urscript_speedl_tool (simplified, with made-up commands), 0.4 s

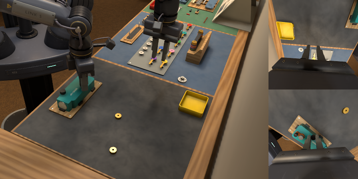R -125 588 695, 0 100 0, 37 0 -93, 16. L 115 505 766, 0 100 0, -91 0 42, 23. Base. Camera 643, 4 65 76, 100 -7 0

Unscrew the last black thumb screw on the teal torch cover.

right: speedl(in_tool([0.000, 0.000, -0.001, -0.02, 0.01, -2.14]), a=5)
right: rq_move(236)
left: speedl(in_tool([0.000, 0.000, 0.000, 0.00, 0.00, 0.00]), a=5)
left: rq_move(202)
set_base([0.000, 0.000, 0.000])
